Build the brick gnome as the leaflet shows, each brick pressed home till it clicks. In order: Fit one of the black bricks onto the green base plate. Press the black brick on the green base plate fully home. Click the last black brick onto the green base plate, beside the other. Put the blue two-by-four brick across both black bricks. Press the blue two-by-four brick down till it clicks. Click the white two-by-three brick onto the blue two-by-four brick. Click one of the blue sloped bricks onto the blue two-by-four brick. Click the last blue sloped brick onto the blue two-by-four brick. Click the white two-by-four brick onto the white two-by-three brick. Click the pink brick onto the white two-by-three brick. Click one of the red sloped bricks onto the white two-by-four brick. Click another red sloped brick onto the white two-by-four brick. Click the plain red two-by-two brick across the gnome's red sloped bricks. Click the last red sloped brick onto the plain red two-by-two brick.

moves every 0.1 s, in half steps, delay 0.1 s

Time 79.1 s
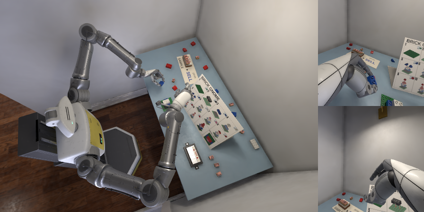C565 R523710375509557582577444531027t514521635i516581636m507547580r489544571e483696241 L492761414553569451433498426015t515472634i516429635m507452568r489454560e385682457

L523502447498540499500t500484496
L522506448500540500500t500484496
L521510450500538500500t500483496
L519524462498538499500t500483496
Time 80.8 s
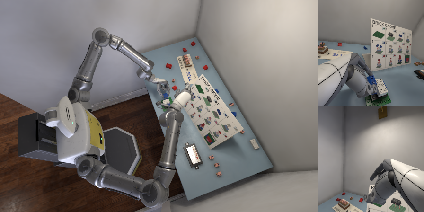C565 R523710375509557582577444531027t514521635i516581636m507547580r489544571e483696241 L498773396523569431406498466015t515472634i517430635m507452568r489454560e402685452

L497526492t500481495i503519494
L502522494t500481495
L503514493t500480495
L502506494t500480495
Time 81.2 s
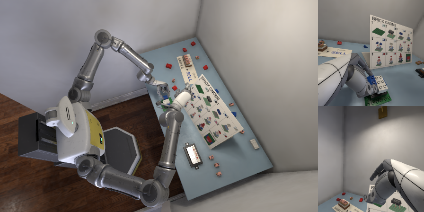C565 R523710375509557582577444531027t514521635i516581636m507547580r489544571e483696241 L498778395524569431406499466015t515472634i517430635m507452568r489454560e403692455

L501504496t500481495
L501502498t500482495i502518494
L501504498t500480494i502519494
Lt500478493i503521493
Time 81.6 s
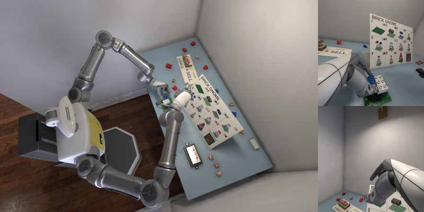C565 R523710375509557582577444531027t514521635i516581636m507547580r489544571e483696241 L499779395524569431406499466015t515472634i516430635m507452568r489454560e404693455

L498502499t501477493
L498504499t501478493
L498506499t501478493
L498510499t501478493
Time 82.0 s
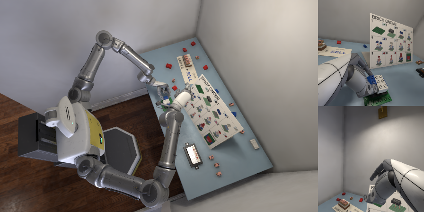C565 R523710375509557582577444531027t514521635i516581636m507547580r489544571e483696241 L499780395524569431406499466015t515471634i516430635m507452568r489454560e404694455

L498510499t500478494
L498508499t500478494
Lt500478494
Lt500478494
Lt500478494
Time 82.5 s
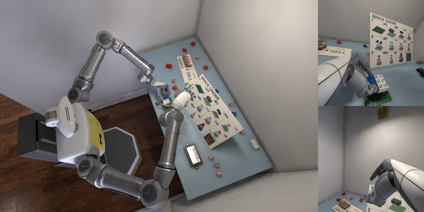C565 R523710375509557582577444531027t514521635i516581636m507547580r489544571e483696241 L499780395524568431406499466015t515472634i516430635m507452568r489454560e404695456

Lt500483495i503516495
L496502499t500494499i501506499
L496498499t500501500i499500500
Li499500500
Lt500501500i500499500
hold
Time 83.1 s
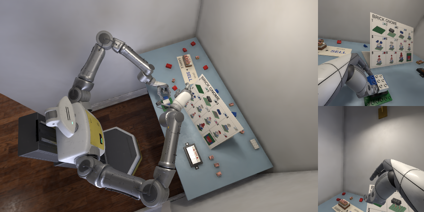C565 R523710375508557582577444531027t514521635i516581636m507547580r489544571e483696241 L499780395524569431406499466018t515473634i516428635m507452568r489454560e403694456

L499494497t499503500i500498500
L499476497500498500500t499506500i500493500m500501504r500501503
L498452499500494500500t499505500i500493500m500502507r500501506
L496430505500484500500t500502500m500502508r500501506
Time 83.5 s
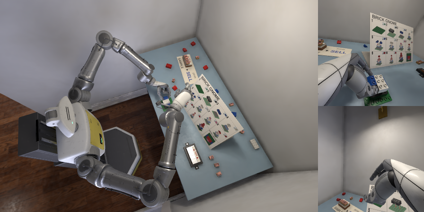C565 R523710375509557582577444531027t514521635i516581636m507547580r489544571e483696241 L499777395525569431406499465024t514478634i516423636m507453570r489455562e402690454

L494418510499474497500m500500507r500501506
L492416514499466497500m500499505r500501505e460464499
L492418516498462499500e465466497
L494420515498462499500m500500502e471468493
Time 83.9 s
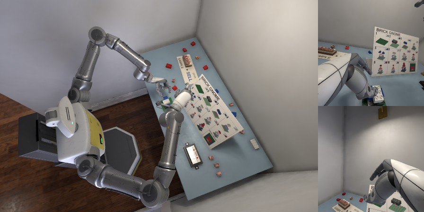C565 R523710375508557582577444531027t514521635i516581636m507547580r489544571e483696241 L498761398538568437415500448026t514478634i516420636m507453579r489456570e394682454

L494422515498462499500e475470493
L494422517501462498500e481468488
L494422517501462498500e485466483
L494422517501462498500e491466479
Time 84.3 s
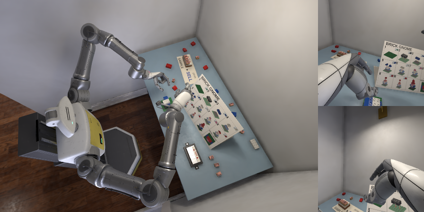C565 R523710375508557582577444531027t514521635i516581636m507547580r489544571e483696241 L498746402555567449432500427026t514478634i516420636m507453580r489456571e388676453

L495424519498462499500e494464476
L494424521499462497500
L494426526501462498500
L494430532501462498500
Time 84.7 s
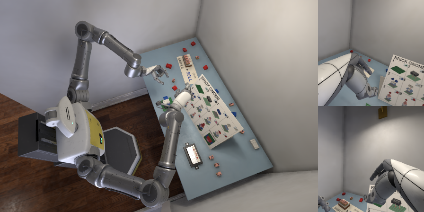C565 R523710375509557582577444531027t514521635i516581636m507547580r489544571e483696241 L497730407567565465454500411026t514478634i516420636m507453580r489456571e385669449

L496432539501460498500
L495440545501460498500
L495448552501460498500e505476476
L493462562501462498500e505482481
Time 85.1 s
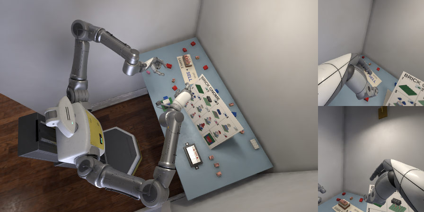C565 R523710375509557582577444531027t514521635i516581636m507547580r489544571e483696241 L497717417575565484480500402026t514478634i516420636m507453580r489456571e384664445

L493474568501462498500
L492488572501460498500
L493498574501460498500
L493504574501460498500
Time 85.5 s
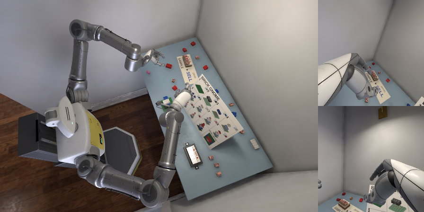C565 R523710375509557582577444531027t514521635i516581636m507547580r489544571e483696241 L495713431577564505506500400026t514478634i516420636m507453580r489456571e385663443

L494508573501460498500
L494514571503462497500e533502487
L495518569503462497500
L494524566503462499500
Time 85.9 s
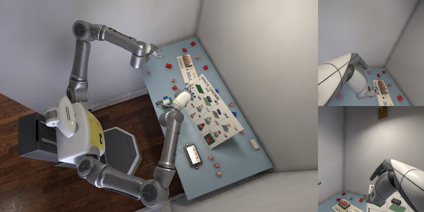C565 R523710375509557582577444531027t514521635i516581636m507547580r489544571e483696241 L494715447574562526533500405026t514478634i516420636m507453580r489456571e390664442

L493528562501464498500
L495526552501472498500
L495522541503480499500
L496512522
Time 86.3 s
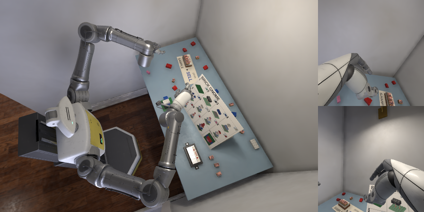C565 R523710375509557582577444531027t514521635i516581636m507547580r489544571e483696241 L493721460567561542553500415026t514478634i516420636m507453580r489456571e396667441

hold
hold
hold
L498496499
R498490499e500488504 L498488499e508490497
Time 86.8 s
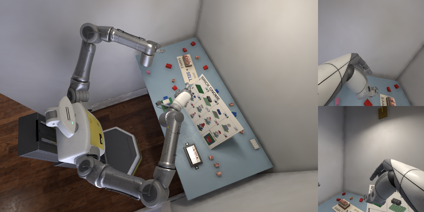C565 R523710375509557582577444531027t514521635i516581636m507547580r489544571e483696241 L493722462566561544555501417026t514478634i516420636m507453580r489456571e397667441

R498476499e500472504 L498474499e508476497
R496458499e500458504 L497458497e508462497
R497446497e499452504 L497446497e505456498
R499442497e499448504 L498442499e505456498
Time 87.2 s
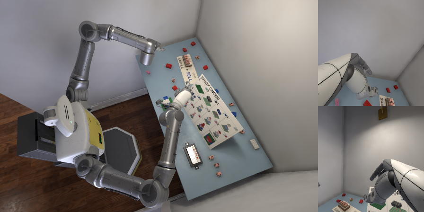C565 R523704375508557582577444531027t514521635i516581636m507547580r489544571e482688241 L493716462566561544555501417026t514478634i516420636m507453580r489456571e396660441

R498448499e500452504 L498448499e507458498
R498454499e500454504 L498452499e507458498
R496456499e501458503 L498456499e507458498
R496456499e501458503 L498456499e507460498
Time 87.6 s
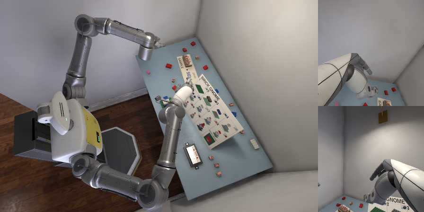C565 R523694375509557582577444531027t514521635i516581636m507547580r489544571e482678241 L493706462566561544555501417026t514478634i516420636m507453580r489456571e396650441

R496456499e503460503 L497456497e509460499
R498462499e505464504 L497462497e511460500
R499478497e506478502 L498478499e511472498
hold
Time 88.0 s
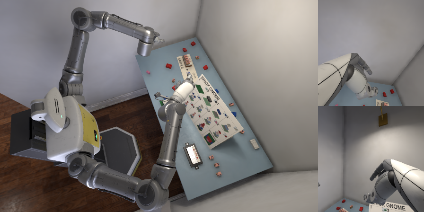C565 R523686375509557582577444531027t514521635i516581636m507547580r489544571e483671241 L493698462566561544555501417026t514478634i516420636m507453580r489456571e397642441

hold
hold
hold
R496496499
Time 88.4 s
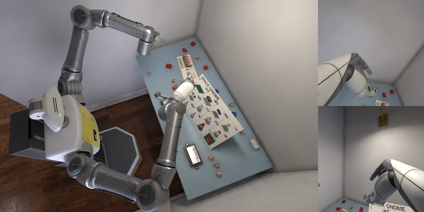C565 R523686375508557582577444531027t514521635i516581636m507547580r489544571e483671241 L493698462566561544555501417026t514478634i516420636m507453580r489456571e397642441

B502499502
B507495507
B514489513
B522484520
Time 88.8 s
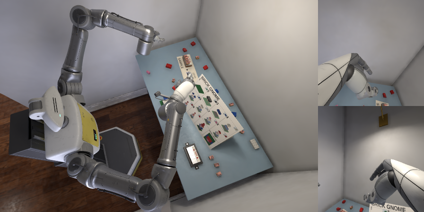C565 R524685377508557582576443532027t514521635i516581636m507547580r489544571e487671242 L492698463565561545556501417026t514478634i516420636m507453580r489456571e398642441

L504498495 B530479527
B537475534
B542470539
B547468543
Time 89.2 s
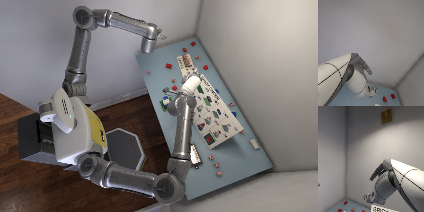C565 R534686386501557582573444538027t514521635i516581636m507547580r489544571e510671250 L495698470561561550563501422026t514478634i516420636m507453580r489456571e403642439

B551465547
B555463550
B557462552
B558462553
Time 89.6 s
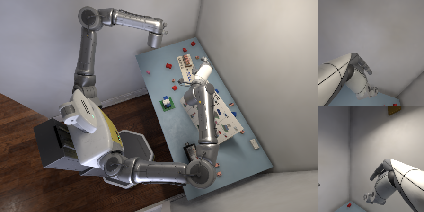C565 R547686402490557582568444548027t514521635i516581636m507547580r489544571e543671265 L498698480554561558573501431026t514478634i516420636m507453580r489456571e410642438

B557462552
B556462551
B554463549
B550466546
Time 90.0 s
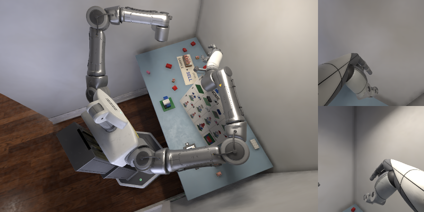C565 R560686423478557579560444557027t514521635i516581636m507547580r489544571e575671286 L499698492545561565582501443026t514478634i516420636m507453580r489456571e419642437

B545469542
B540473537
B534476532
B527481525
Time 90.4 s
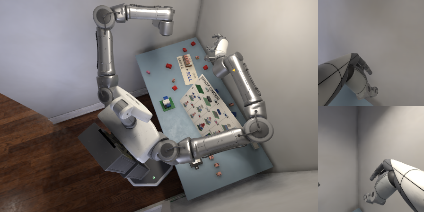C565 R567686440469557576553444564027t514521635i516581636m507547580r489544571e597671304 L499698502537561570588501453026t514478634i516420636m507453580r489456571e424642438

B520485519
B513491511
hold
hold
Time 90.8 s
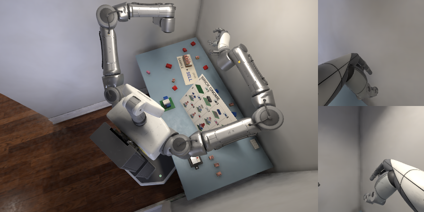C565 R570686447465557575550444566027t514521635i516581636m507547580r489544571e604671311 L499698506534561572590501457026t514478634i516420636m507453580r489456571e427642438

hold
hold
hold
hold
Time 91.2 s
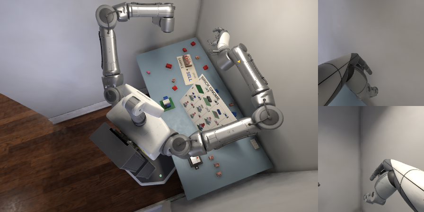C565 R569686447465557575550444566027t514521635i516581636m507547580r489544571e604671311 L498698506534561572590501457026t514478634i516420636m507453580r489456571e427642438

hold
hold
R499500496
R514510489t500497500i500503500
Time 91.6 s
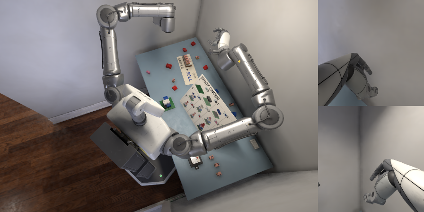C565 R569686447465557575550444566027t514521635i516581636m507547580r489544571e604671311 L499698506534561572590501457026t514478634i516420636m507453580r489456571e427642438

R534522479
R552538462497498502500i500503500
R562548449492498503500
R560556438483502508500
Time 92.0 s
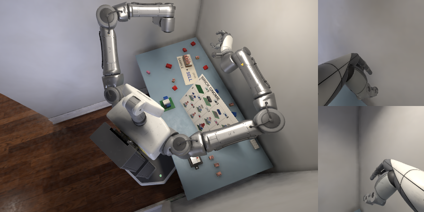C565 R577692442464558574550445567031t513518635i516584636m507547580r489544571e606672303 L499698506534561572590501457026t514478634i516420636m507453580r489456571e427642438

R551560432475508514500
R545562427472512517500e475434458
R542564427472514517500e487464457
R537568428472516517500
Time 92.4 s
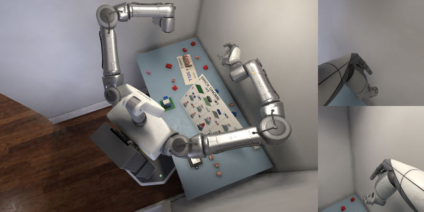C565 R588705428463565566558461571031t513518635i516584636m507547580r489544571e603663292 L499698506534561572590501457026t514478634i516420636m507453580r489456571e427642438

R531576430472518517500
R525580435474520515500
R523584442475522514500
R519586450475522514500
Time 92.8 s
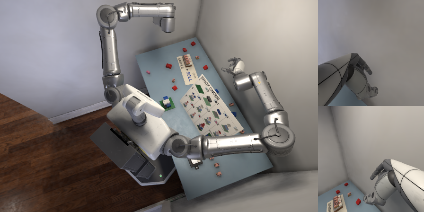C565 R596720414463572559571482568031t513518635i516584636m507547580r489544571e604665284 L499698506534561572590501457026t514478634i516420636m507453580r489456571e427642438

R514586459478520514500
R509572470483516511500e506512511
R507552479488510507500
R501524489492504503500
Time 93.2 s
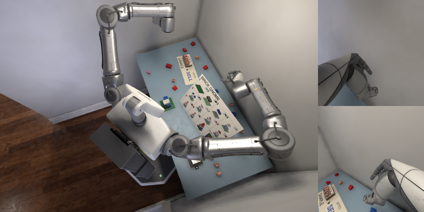C565 R599737406463576554581497559031t513518635i516584636m507547580r489544571e605668284 L499698506534561572590501457026t514478634i516420636m507453580r489456571e427642438

R498508494
hold
R497498500
R500504500
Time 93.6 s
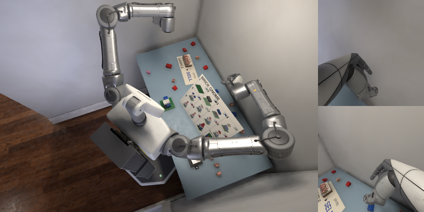C565 R599739405463577552581499558031t513518635i516584636m507547580r489544571e605668284 L499698506534561572590501457026t514478634i516420636m507453580r489456571e427642438

R508530504497498500500
R519562505496496498500
R523580507494494499500
R522582506496494498500e512536539
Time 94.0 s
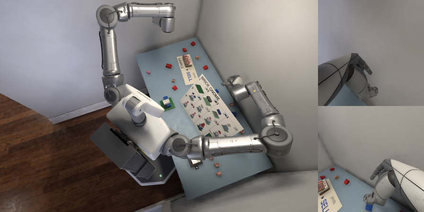C565 R603750406462578549580501561031t513518635i516584636m507547580r489544571e607673288 L499698506534561572590501457026t514478634i516420636m507453580r489456571e427642438

R516582505497498500500e512540539
R511582504498500501500e513548536
R507576502e513554530
R503572500497500500500
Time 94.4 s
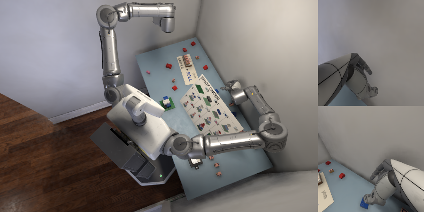C565 R606767408461579547579502562031t513518635i516584636m507547580r489544571e609681294 L499698506534561572590501457026t514478634i516420636m507453580r489456571e427642438

R496564495
R490556490496500495500 L499500498
R486548485497502492500
R483540485498502491500
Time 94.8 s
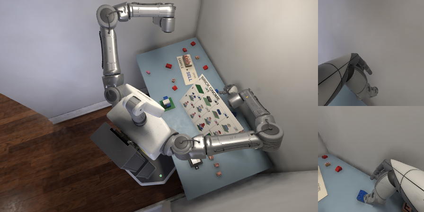C565 R605779406462581545579502562031t513518635i516584636m507547580r489544571e612692295 L499698506534561572590501457026t514478634i516420636m507453580r489456571e427642438

R487524490501502494500
hold
hold
hold
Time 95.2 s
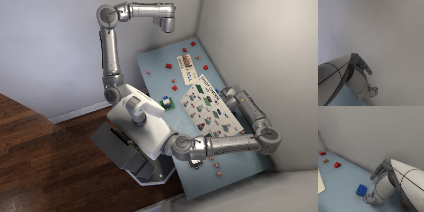C565 R603782405465582546579500561031t513518635i516584636m507547580r489544571e612696293 L499698506534561572590501457026t514478634i516420636m507453580r489456571e427642438

R487514513t501503500i500498500
R478528527
R473534531t501509499i501492499m500500499r500500499
R478526527t501503500i500497500m500501500r500499500
